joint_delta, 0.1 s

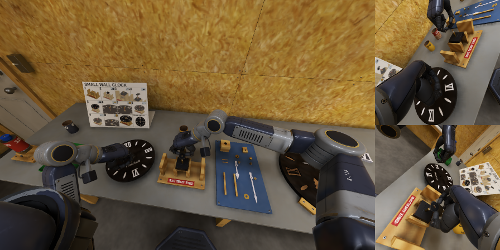R joints 20 83 -91 92 97 -53 -22, 412 80 146, -1 2 -100, 1 100 2, 12, tips 17 27 107, 18 64 108, 7 44 67, -10 41 60, -22 41 55. L joints 93 27 -54 126 63 -110 -34, 329 304 143, 0 -1 -100, -83 56 0, 0, tips 17 -39 106, 19 -51 108, 6 -44 68, -10 -41 61, -21 -40 55. Torso joints 651. Base. Camera 114 13 635, 70 10 -70, 15 -99 0

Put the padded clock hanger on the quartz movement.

R488505488499483499516488t500502499i501495498m500500500r500500500l501499501 L500500500500500500500501t501498500i501501499m500500500r500500500l500500500 B500500500
